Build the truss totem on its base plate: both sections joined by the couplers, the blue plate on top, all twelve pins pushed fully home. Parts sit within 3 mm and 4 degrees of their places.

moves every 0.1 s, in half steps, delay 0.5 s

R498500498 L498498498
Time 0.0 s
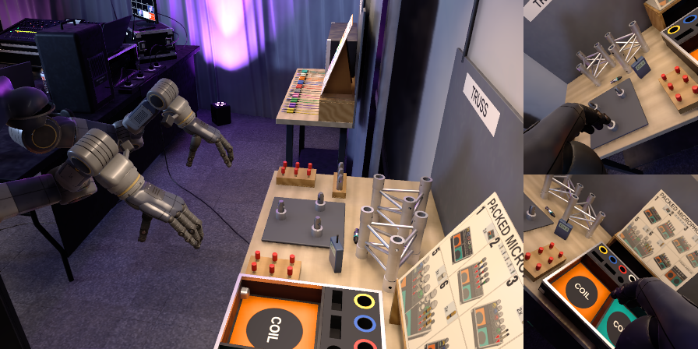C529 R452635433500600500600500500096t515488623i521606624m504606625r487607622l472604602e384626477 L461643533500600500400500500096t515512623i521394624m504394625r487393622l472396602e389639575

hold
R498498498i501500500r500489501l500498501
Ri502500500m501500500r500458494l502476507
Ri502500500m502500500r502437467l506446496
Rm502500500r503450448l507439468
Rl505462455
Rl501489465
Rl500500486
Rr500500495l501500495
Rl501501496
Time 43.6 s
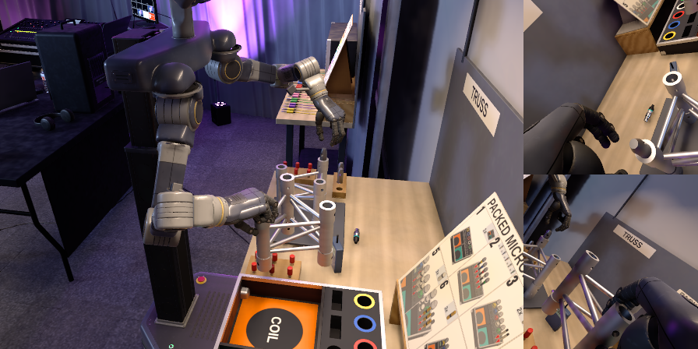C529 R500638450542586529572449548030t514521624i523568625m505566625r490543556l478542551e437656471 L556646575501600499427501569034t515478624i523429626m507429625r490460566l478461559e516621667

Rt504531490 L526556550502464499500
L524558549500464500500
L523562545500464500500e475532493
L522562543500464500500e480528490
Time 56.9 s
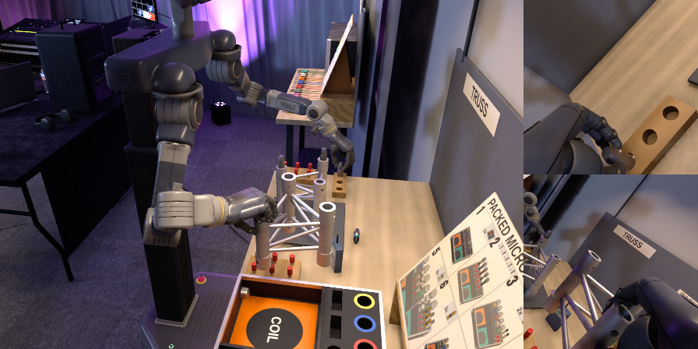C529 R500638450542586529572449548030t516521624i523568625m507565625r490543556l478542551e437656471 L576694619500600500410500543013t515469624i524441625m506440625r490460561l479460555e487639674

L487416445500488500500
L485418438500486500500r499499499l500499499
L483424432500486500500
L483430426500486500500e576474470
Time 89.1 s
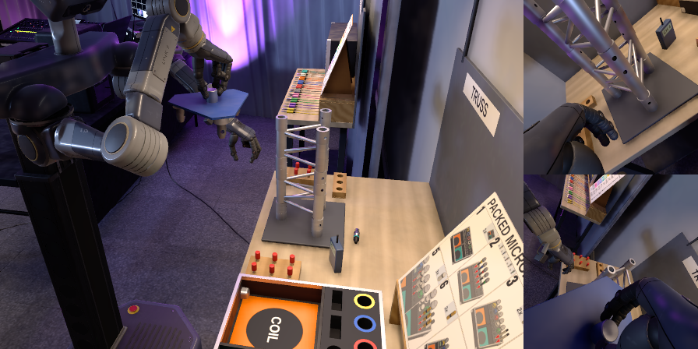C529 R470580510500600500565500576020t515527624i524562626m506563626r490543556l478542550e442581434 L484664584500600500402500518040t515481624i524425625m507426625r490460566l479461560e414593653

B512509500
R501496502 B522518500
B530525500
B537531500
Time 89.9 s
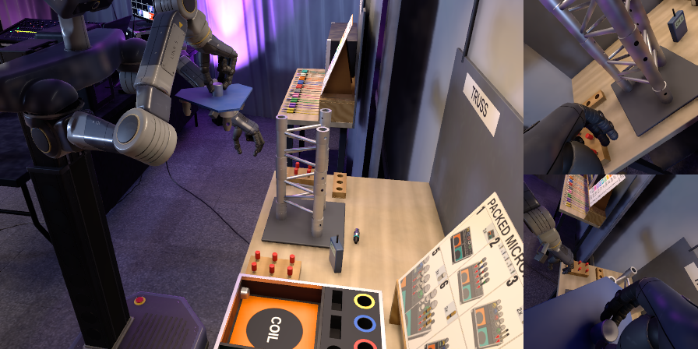C529 R479580521500600500565500576020t515527624i524562626m506563626r490543556l478542550e452581445 L493664595500600500402500518040t515481624i524425625m507426625r490460566l479461560e424593663

B548540500
B546538500
B541534501
B535528501
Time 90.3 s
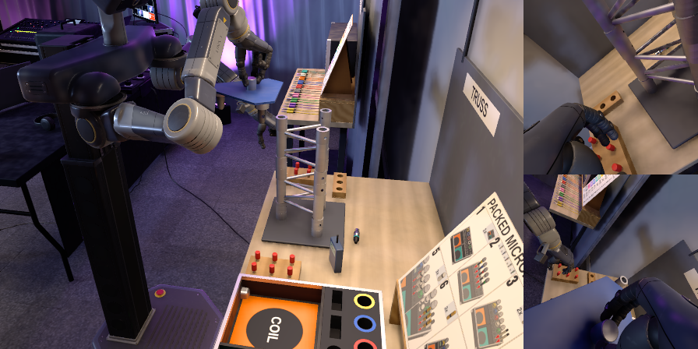C529 R500580533500600500565500576020t515527624i524562626m506563626r490543556l478542550e475580458 L514664606500600500402500518040t515481624i524425625m507426625r490460566l479461560e447593676

B527522500
B519516499
B510509500
hold
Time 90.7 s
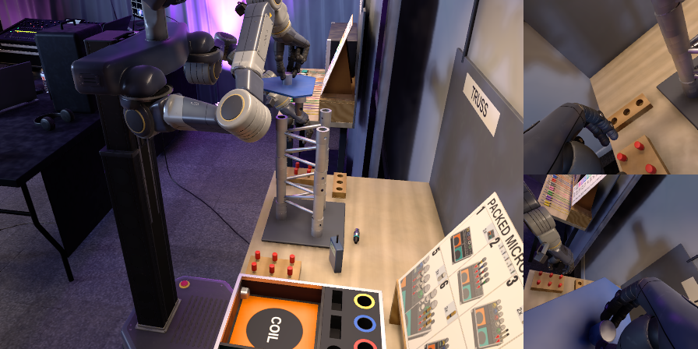C529 R524580546500600500565500576020t514527624i524563626m506562626r490543556l478542550e498580470 L538664620500600500402500518040t515481624i524425625m507426625r490460566l479461560e469593689

hold
hold
hold
hold
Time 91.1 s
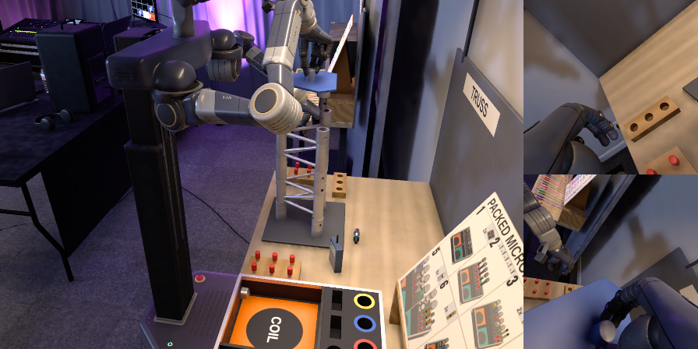C529 R536580552500600500565500576020t514527624i524563626m506562626r490543556l478542550e508580475 L550664626500600500402500518040t515481624i524425625m507426625r490460566l479461560e480593694

hold
hold
hold
hold
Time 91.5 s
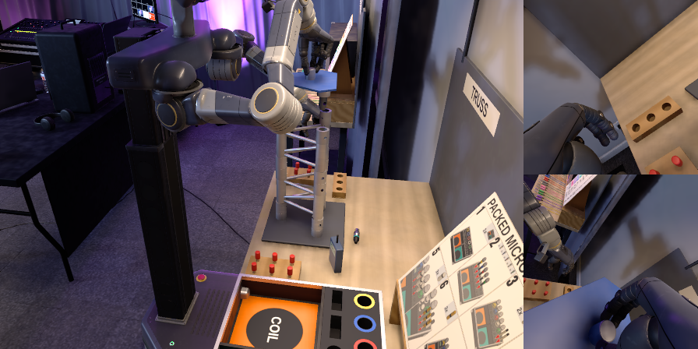C529 R535580552500600500565500576020t514527624i524563626m506562626r490543556l478542550e508580476 L549664626500600500402500518040t515481624i524425625m507426625r490460566l479461560e479593694

hold
R498506494 L497502497506498500500t500508500i500493500m500493500
R497518490t503517495i499491497m500492496 L497504497513496500500
R496530487 L494506494521494500500m500494500
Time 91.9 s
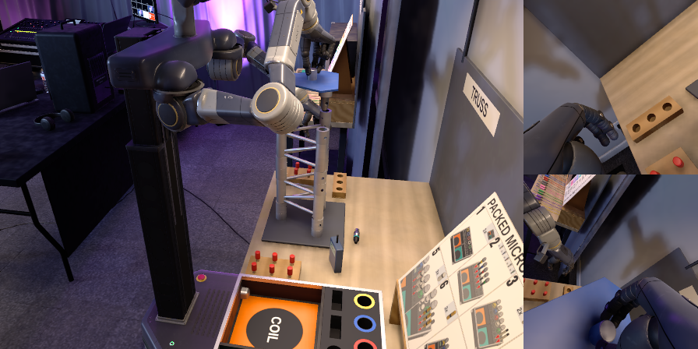C529 R536580553500600500565500576020t514527624i524563626m506562626r490543556l478542550e508580476 L550664626500600500402500518040t515481624i524425625m507426625r490460566l479461560e480593694

R496534487 L493508492529492497500
R496528489 L493510490533490498500
R498522492 L491510490535488498500
R497516497 L491510492537488497500
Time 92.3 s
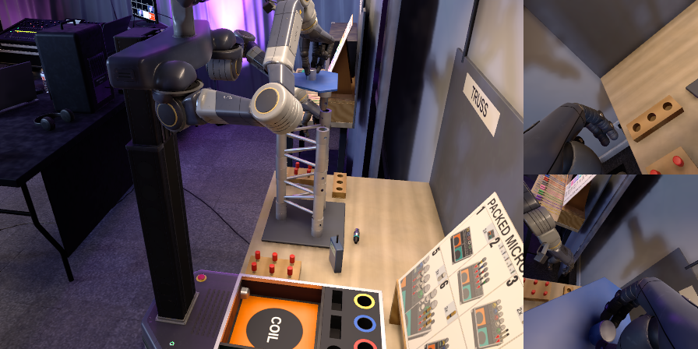C529 R536581552500600500565500576020t514527624i524563626m506562626r490543556l478542550e508582475 L550665626500600503401499517047t515484624i524422625m507422625r490460566l479461560e483594694

R496508499 L491512492535488498500e599514440
R496504499 L494508494529490497500
L494504495518494499500
R496498499 L496502499511498501500
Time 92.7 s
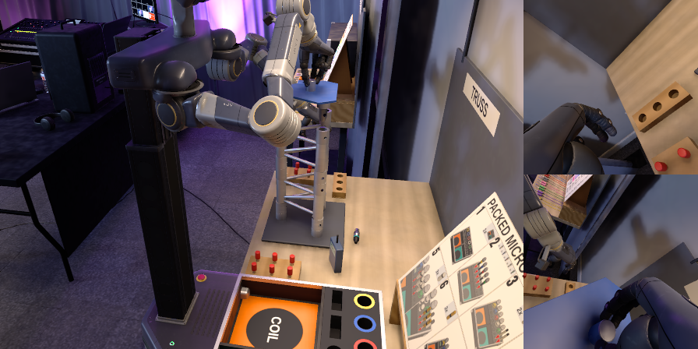C529 R536589550500600500565500576020t516527624i524563626m506562625r490543556l478542550e507588472 L549667626500597524401497510055t514488624i524419625m507418625r490460566l479461560e500597688

hold
L498498501500500500500
hold
hold
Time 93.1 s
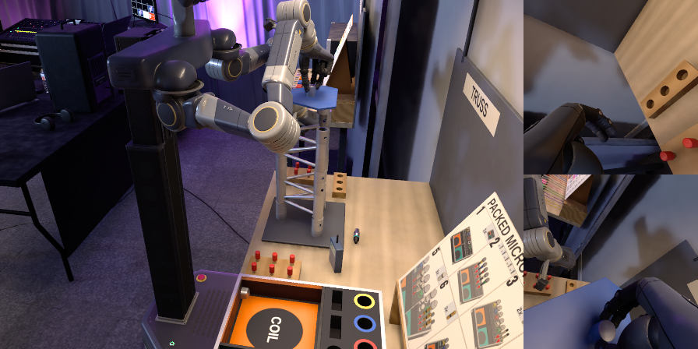C529 R536592550500600500565500576020t516527624i524563626m506562625r490543556l478542550e507590471 L548669625499589545400498502055t514488624i524419625m507418625r490460566l479461560e516600677

hold
R498494501
hold
hold
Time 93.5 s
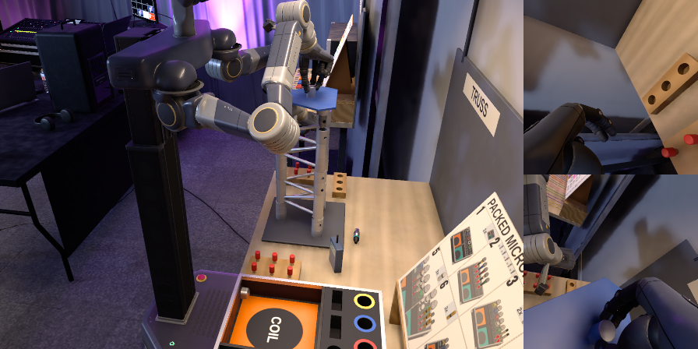C529 R536592550500600500565500576020t516527624i524563626m506562625r490543556l478542550e507590471 L548669625499588548400498501055t514488624i524419625m507418625r490460566l479461560e516600676

hold
R498498501
R498500501502500499500
R496504501
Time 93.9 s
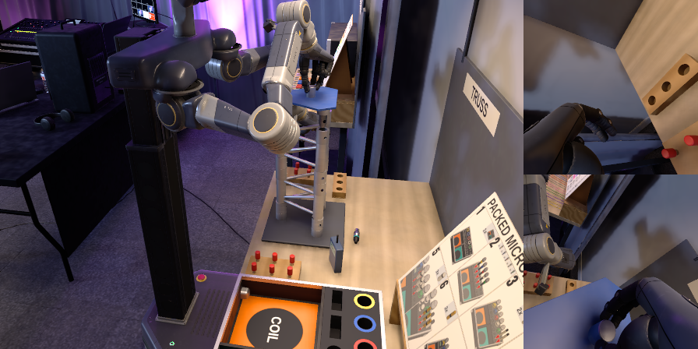C529 R536592550500600500565500576020t516527624i524563626m506562625r490543556l478542550e507590471 L548669625499588548400498501055t514488624i524419625m507418625r490460566l479461560e516600676

R496508501502500499500
R497508499
R497508499
R497506499
R497504499
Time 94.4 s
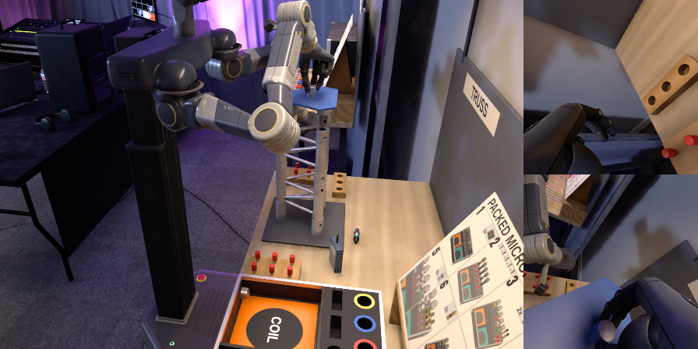C529 R536592550500600501565500576020t516527624i524563626m506562625r490543556l478542550e507591471 L548669625499588548400498501055t514488624i524419625m507418625r490460566l479461560e516600676

hold
Rt501518494m499493497
hold
hold
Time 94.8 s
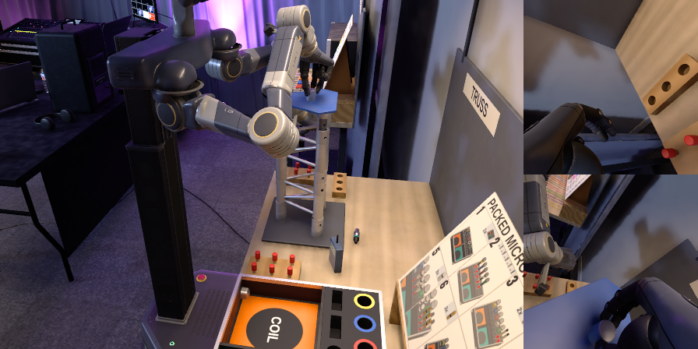C529 R536595550500600501565499576020t516527624i524563626m506562625r490543556l478542550e506593471 L548669625499588548400498501055t514488624i524419625m507418625r490460566l479461560e516600677

R496496499502500499500
R496500501
R498504501502500499500
R497506499
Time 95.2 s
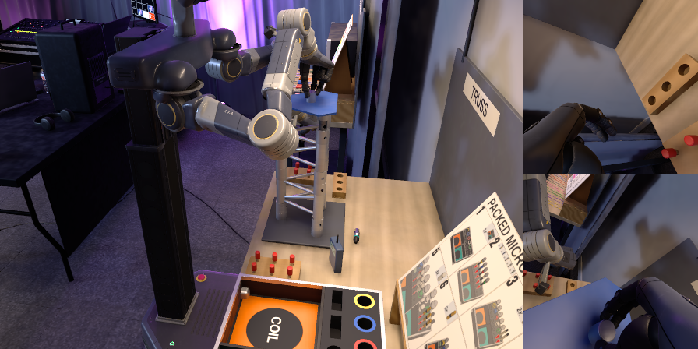C529 R536596550500600501565499576020t515527624i524563626m506562625r490543556l478542550e506594471 L548669625499588548400498501055t514488624i524419625m507418625r490460566l479461560e516600677

R496506499
R496506499e496504495
R496506499e496504495
R496506499e496508495 Le501502497
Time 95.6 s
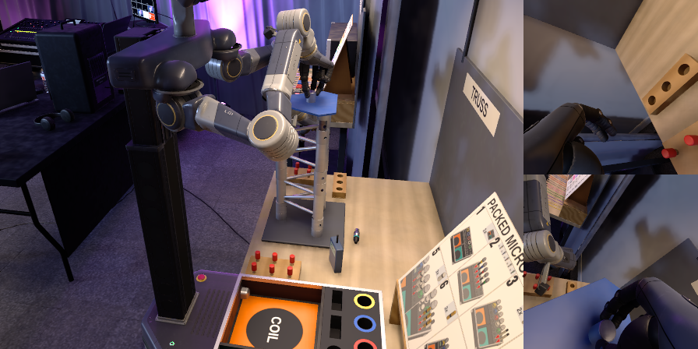C529 R536596550500600502565498576020t515528624i524563626m505562625r490543556l478542550e506595470 L548669625499588548400498501055t514488624i524419625m507418625r490460566l479461560e516600677

R497508499e497510497 Le502498499
R498508501e497510497 Le502500499
R496508501e500508500
R496506499e497510499 Le500504500
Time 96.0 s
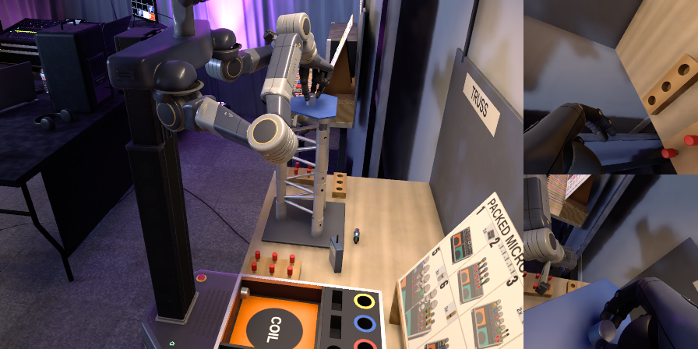C529 R536599550500600503565498576020t515528624i524563626m505562625r490543556l478542550e505596469 L548669625499588548400498501055t514488624i524419625m507418625r490460566l479461560e516601677

R497506499e496508495
R497506499
R497504499i498490497m501493498
R497500499
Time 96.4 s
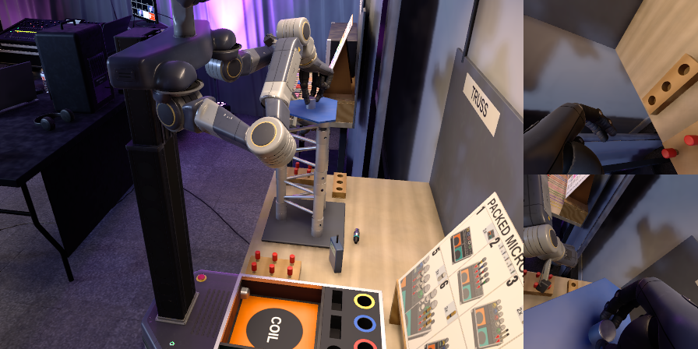C529 R536601550500600503565498576020t515528624i524563626m505562625r490543556l478542550e505598469 L548669625499588548400498501055t514488624i524419625m507418625r490460566l479461560e516601677

Rt500517496
hold
L497500499
hold
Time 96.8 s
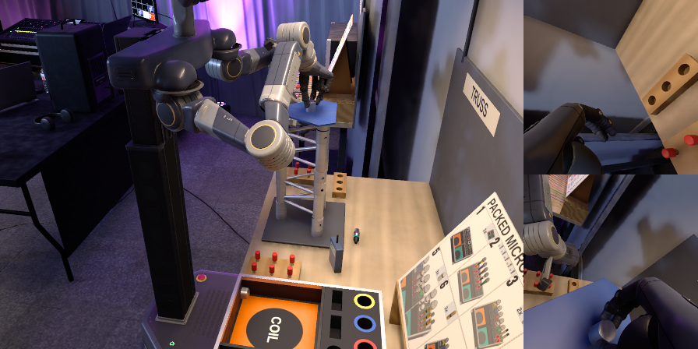C529 R536604550500600503565498576020t515528624i524563626m505562625r490543556l478542550e504600469 L548669625499588548400498501055t514488624i524419625m507418625r490460566l479461560e516601677

R496502499t500512497i499493498m500495498
R496500501t500504499i500498499m500499499
Rt500499500i500501500m500501500
R497498499t500498500i500502500m500502500
R497498499t500497500i500503500m500503500
Rt500496500i500505500m500505500
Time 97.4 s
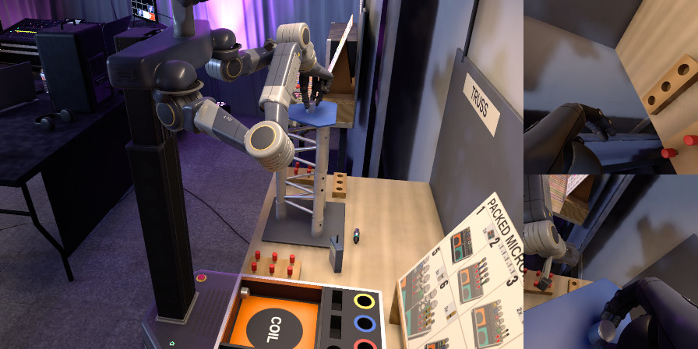C529 R536604550500600503565498576021t515527625i525563626m507563626r490543556l478542550e504600468 L548669625499588548400498501055t514488624i524419625m507418625r490460566l479461560e516601677

R497498499t500489500i499513500m500514500r500497503l500499501
R497488499t500489500i499514500m500515500r500498506l500499504
R497476499t500492500m500510500r500499505l501498507
R500464492r500500503
R503458476500504500500r500501504l500500502
R512466450500510500500l500500502
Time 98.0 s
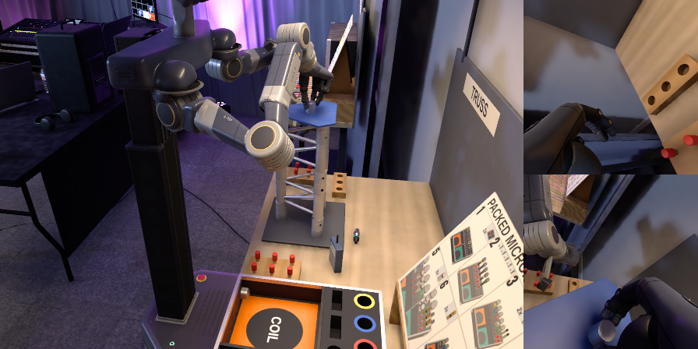C529 R536604550500600503565498576030t515523625i525568626m507568626r490542556l478542551e504600469 L548669625499588548400498501055t514488624i524419625m507418625r490460566l479461560e516601677

R521478426500514500500r500500502
R526492408500516500500r500500502e460506458 L497498499
R528500399500518500500t500501500
R528506399500520500500r500499501l500499501
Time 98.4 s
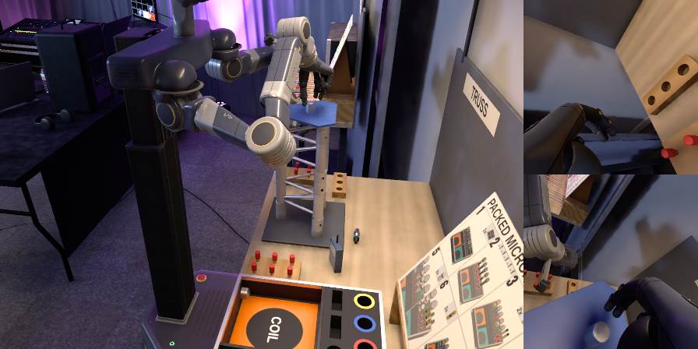C529 R537597548500600502566498575052t515513625i524581626m507580626r490541562l478540557e505596469 L548669625499588548400498501055t514488624i524419625m507418625r490460566l479461560e516601677

R525516411498520501500
R520540429498520501500
R515564447498520501500l501500500
R509586462498518501500e459560483
